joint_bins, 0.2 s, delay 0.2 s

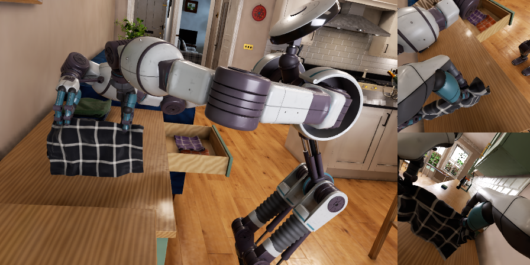R joints 93 12 -38 57 99 -77 -61, 893 77 1064, 1 48 -88, 1 88 48, 0, tips 24 53 153, 29 72 153, 4 61 154. L joints 126 38 -94 97 107 -75 -32, 700 78 1063, -1 32 -95, 0 95 32, 0, tips 21 -41 152, 30 -58 154, 10 -59 153. Torso joints 442. Base. Camera 659 1044 1436, -20 -91 -35, -98 16 15

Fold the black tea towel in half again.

128 128 128 128 128 128 128 1 128 128 128 128 128 128 128 128 128 128 128 128 128 128 128 128 0 128 128 128 128 128 128 128 128 128 128 128 128 128
